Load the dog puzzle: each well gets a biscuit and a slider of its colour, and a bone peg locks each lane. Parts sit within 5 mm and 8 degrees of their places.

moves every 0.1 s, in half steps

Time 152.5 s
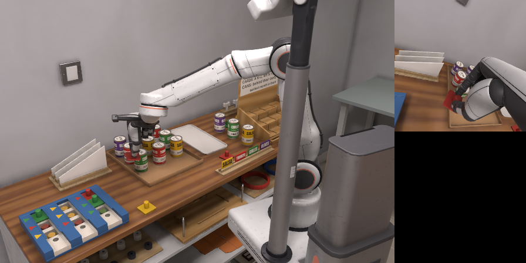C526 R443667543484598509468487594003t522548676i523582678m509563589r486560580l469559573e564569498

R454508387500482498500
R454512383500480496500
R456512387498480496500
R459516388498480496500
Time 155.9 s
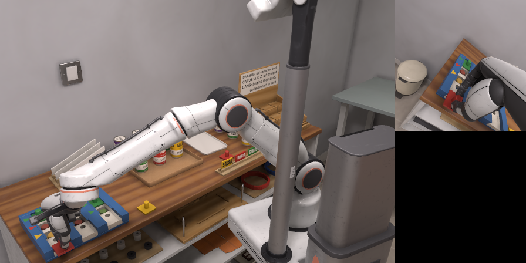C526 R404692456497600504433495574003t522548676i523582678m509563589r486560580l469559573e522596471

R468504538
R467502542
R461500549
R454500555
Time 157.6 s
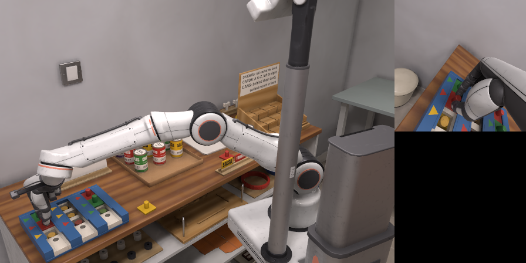C526 R381693482497600504433495574003t522548676i523582678m509563589r486560580l469559573e509610480

hold
hold
R502498500
hold
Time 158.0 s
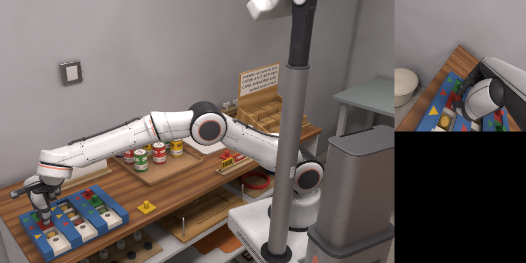C526 R381693481497600504433495574003t522548676i523582678m509563589r486560580l469559573e509610480

Rt500507498i501493498r500501499
Rt500502499i500498499
R502496500t500499500i500501500r500499500
Rt500499500i500501500r500499500
R504496500t500498500i500502500
R504492500t500498500i499502500
R506488502t500495500i499507500m500499502r500500502l500499502
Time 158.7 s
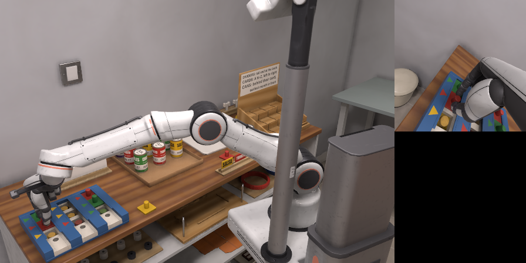C526 R381692481497600504433495574007t521545676i522585678m509563589r486559580l469559573e509609480

R513486507t500490500i499512500m500497505r500497504l501497504
R521484519t500489500i499513500m500499510r500498508l501497507
R534474534m499501507r500499506l501499505
R547466547i500504500m499500505r500500504l500500503
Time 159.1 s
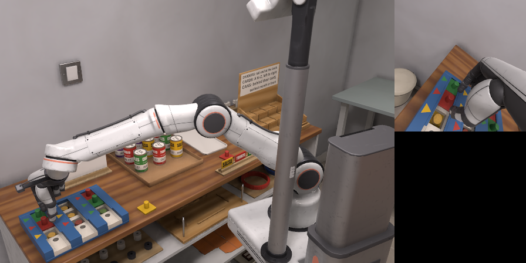C526 R385689485497600504433495574025t521534676i521599678m509562598r486557587l469556579e513603482

R565460570m500500503r500500503l500500502
R578458587m500500503r500500503l500500502
R587456602m500500503r500500503l501500502
R589458608m500500503r500500503l501500502
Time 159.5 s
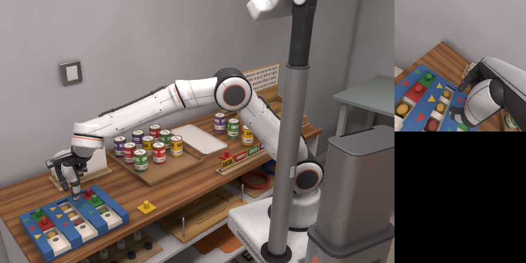C526 R400680503496600503433495574026t521533676i522600678m509561602r486557591l469556582e528586491

R587464608m500500503r500500503l501500502
R585468609502502498500m500501503l500500502
R588468612
R585470609
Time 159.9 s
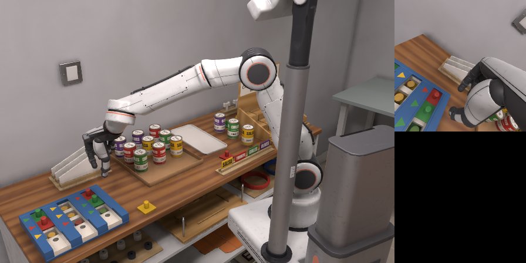C526 R419673527496600504433495574027t521533676i522600678m509562605r486557594l469556584e546575498

R585472611
R588474612
R588476612
R587476610502500496500
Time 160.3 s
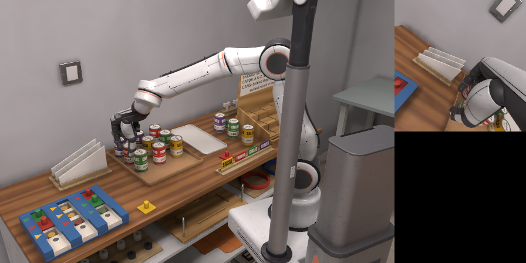C526 R435668548496600503433495574027t521533676i522600678m509562605r486557594l469556584e561570502

R585478611504502494500
R586478613505502492500
R585482611507502489500
R585482611507504487500
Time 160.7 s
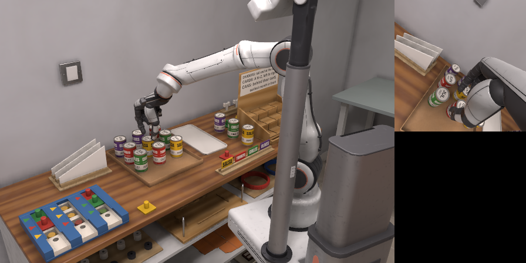C526 R456663576501600506433496574027t521533676i522600678m509562605r486557594l469556584e569569504

R585484609505504488500
R585484611505502490500
R585486611507502489500
R585488611507502489500
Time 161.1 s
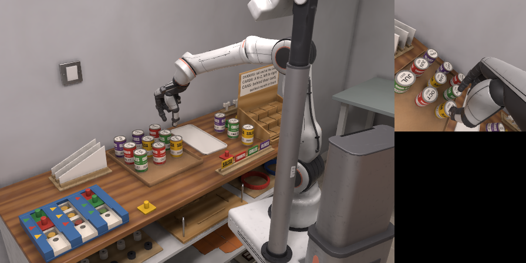C526 R474660600508599509434499575027t521533676i522600678m509562605r486557594l469556584e570569507

R588492612505502490500
R588494612505504490500
R588496612507504489500
R587500610507502489500
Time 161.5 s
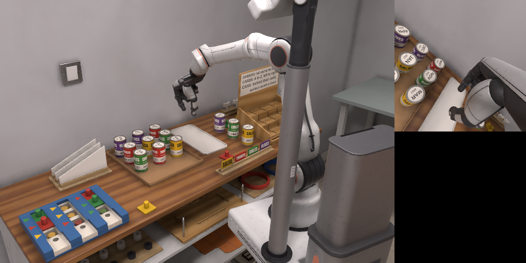C526 R493659625515598511435501576027t521533676i522600678m509562605r486557594l469556584e569570515

R585506609507502489500
R585510609507502489500
R585516609507502489500
R585524609507502489500
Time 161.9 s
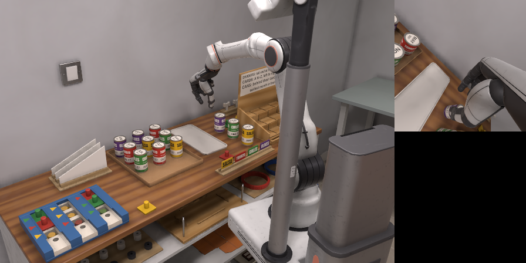C526 R510661646522597514436503577027t521533676i522600678m509562605r486557594l469556584e567574527

R581536605505502490500
R579548603507502489500
R575566599507502489500
R564578586507502489500
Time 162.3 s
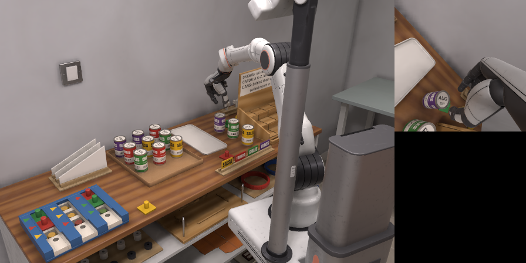C526 R530672672530594516438506578027t521533676i522600678m509562605r486557594l469556584e567583543

R549588569507502491500
R529584546508500493500
R514566525506500494500
R505550514
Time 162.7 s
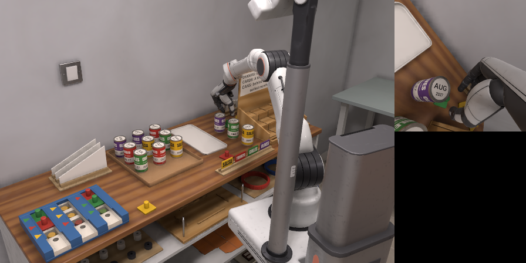C526 R538688684534592518439507579027t521533676i522600678m509562605r486557594l469556584e566591555

R498536506504500498500
R498526502
R498512500
hold
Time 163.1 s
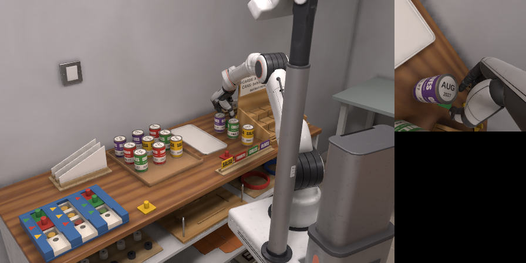C526 R539695685536591519439507579027t521533676i522600678m509562605r486557594l469556584e566594557

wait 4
R500498498
hold
hold
R500506496t500505500i500495500
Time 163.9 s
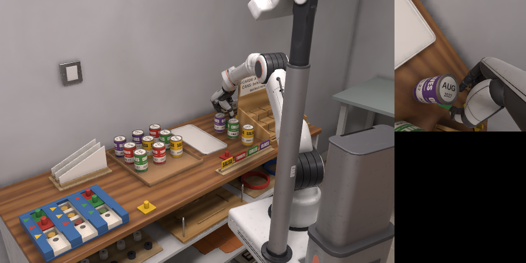C526 R538695685536591520439507579026t521533676i522600678m509562605r486557594l469556584e566593557

R500512496500498500500
R502514498i500495500
R502512498t500504500i500495500
R502510498i500495500
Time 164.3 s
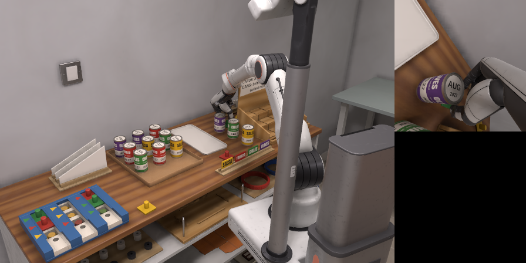C526 R538698685536591520438507578018t522538676i522595678m509562605r486557594l469556584e565594557

R500508498t500504500i500495500
R500506498t500504500i500494500
R500504498t500504500i500494500
Rt499504500i500494500
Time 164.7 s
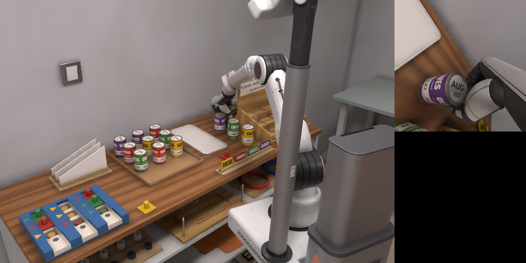C526 R538700685536591520438507578009t522544677i522587678m509562605r486557594l469556584e565595558

Rt499504500i500494500
Rt500504500i501494500
Rt500504500i501494500
Rt501502499i501496498
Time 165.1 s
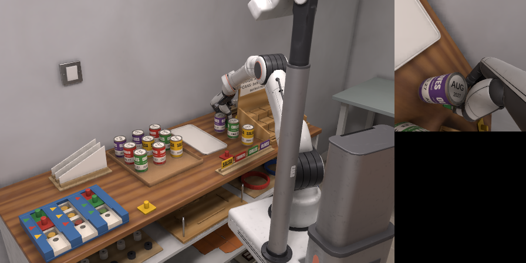C526 R538700685536591520438507578004t521546677i523582679m509562605r486557594l469556584e565595558

Rt501506498i501493497m500500497r500500497l501500498
R502494498t501511497i501491496m500499495r500500496l501501496
R502486500r500500496
R500474502m500500495r500500496l501501496
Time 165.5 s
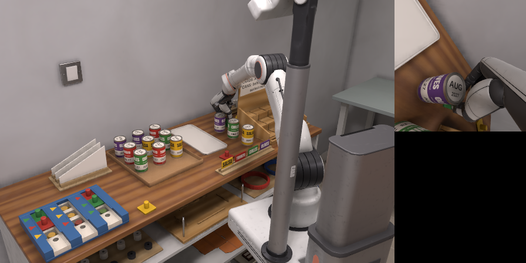C526 R538699685536591520438507578003t521547676i523581678m509561601r486557590l470557580e565594558

R498464506i501491497m500500495r500500496l501501497
R495446510500502498500r500500496l500501497
R493428511498504496500m500500496r500501496l500501497
R484404499498506494500m500500496r500501496l500501497
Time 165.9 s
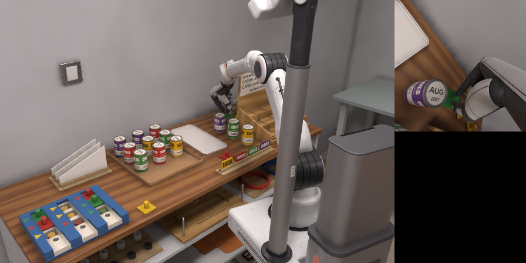C526 R537686687538591518440509579003t521547676i523581678m509562595r486558585l470558576e565594557

R479388479496506494500
R471390452495506492500m500500496r499501497l500501497
R467404426495506492500
R464430406495506492500m500501497r499502498
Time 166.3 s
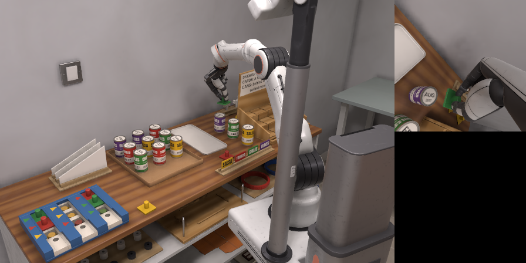C526 R532666678542589515443513581003t521547676i523581678m509562591r486558581l469559573e563587548

R461446392495506492500
R460464384495506492500m500502498r500502498l500500499
R460474380496506494500
R460484378494504494500
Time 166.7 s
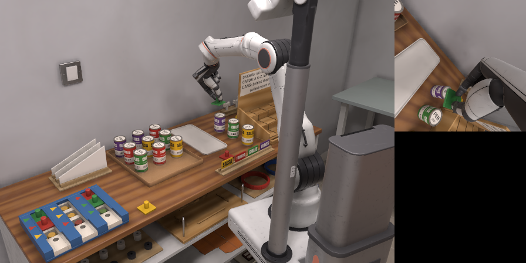C526 R522656650547588512448517583004t521547676i523581678m510565589r486560579l469559572e564577531

R463490388494504494500
R475496429
R492500474
hold
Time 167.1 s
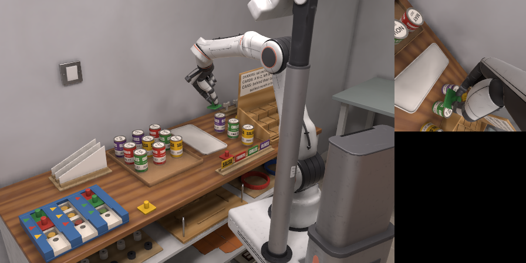C526 R518655638549587510449519584004t521547676i523581678m510565589r486561579l469559572e565573522

hold
hold
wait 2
R504498496
hold
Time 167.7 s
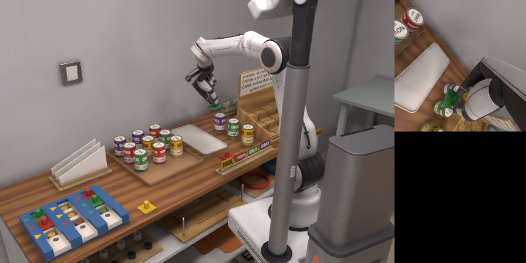C526 R518656638549587509449520584004t521547676i523581678m510565589r486561579l469559572e565573523

hold
hold
R483498449500504498500
R463498400498506496500
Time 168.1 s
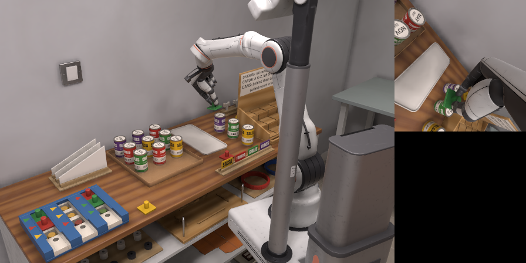C526 R517656634549587508450521584004t521547676i523581678m510565589r486561579l469559572e565573521

R454498379500508496500
R454502379500510496500
R454506381498510496500
R452506381498510498500
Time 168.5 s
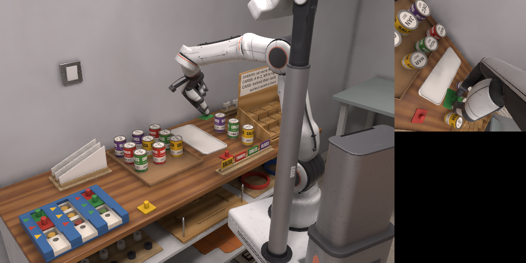C526 R507656608552585505456521587004t521547676i523581678m510565589r486561579l469559572e567570510

R450508385498508498500
R448508383498508498500
R446510385498508500500
R444512383498508500500
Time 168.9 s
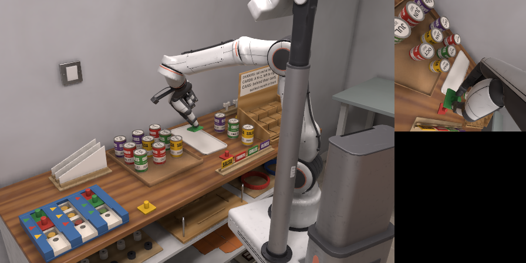C526 R495658583553585503461521590004t521547676i523581678m510565589r486561579l469559572e566569505

R443512390498506500500t502510497
R439512390498506500500
R437512392498506502500
R435514390500506504500
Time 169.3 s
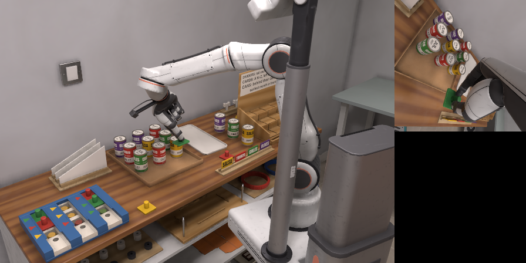C526 R482661559552585502465520591004t521548676i523582678m510565589r486561579l469559572e561570502

R433514394
R429514394500502504500
R427516397500500504500
R429520396500498506500
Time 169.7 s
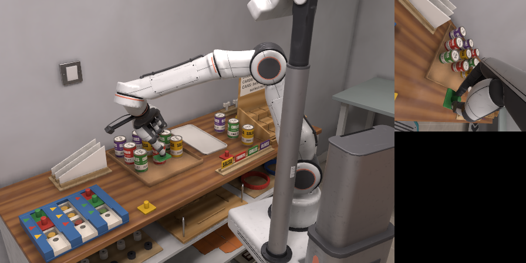C526 R466664537550586504465516592004t521548676i523582678m510565589r486561579l469559572e550574499

R429524398500496506500
R431530396500494506500
R437538394501494508500
R445544393501496508500
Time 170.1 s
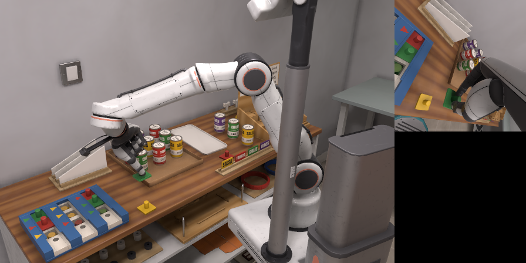C526 R451671514547588507461513591004t521548676i523582678m510565589r486561579l469559572e538580492

R457548395501496508500
R465554392501494510500
R475556397501494510500
R482552407501494508500
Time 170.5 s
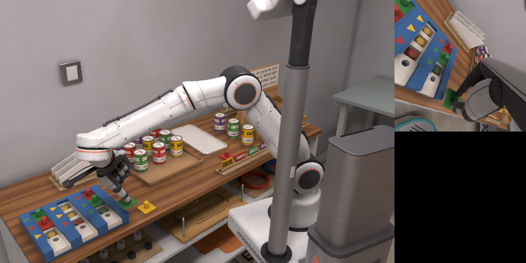C526 R443683492542590511457509590004t521548676i523582678m510565589r486561579l469559572e530586482

R489540431500496506500
R495530450
R498520468
R499512478498500502500
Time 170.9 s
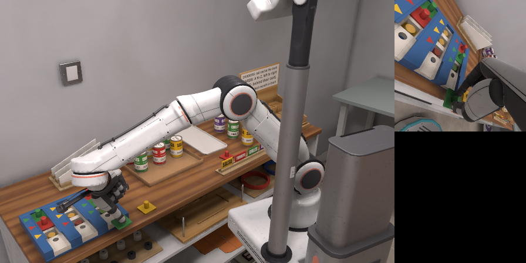C526 R441690481540591513455507589004t521548676i523582678m510565589r486561579l469559572e526590477

R501506488
hold
hold
hold
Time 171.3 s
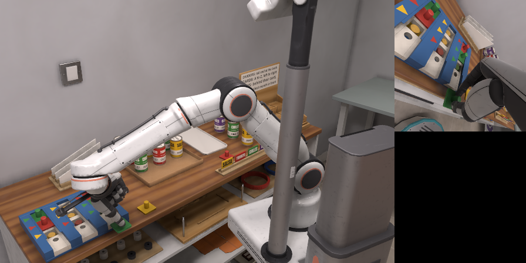C526 R441691478539591513455507589004t521548676i523582678m510565589r486561579l469559572e526590476

hold
hold
R500498504
R500498506
hold
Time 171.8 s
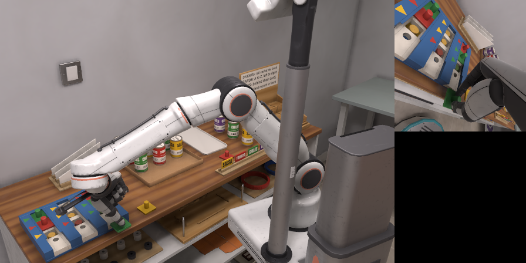C526 R441691479539591512455507589004t521548676i523582678m510565589r486561579l469559572e526590476

hold
hold
R494500504504500498500
R485502511508502495500
R479504519506502496500
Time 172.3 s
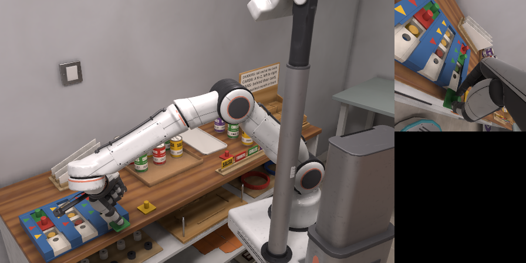C526 R439691480540590515456505590004t521548676i523582678m510565589r486561579l469559572e524593476

R478502526
R474502532
R472504536
R470504538
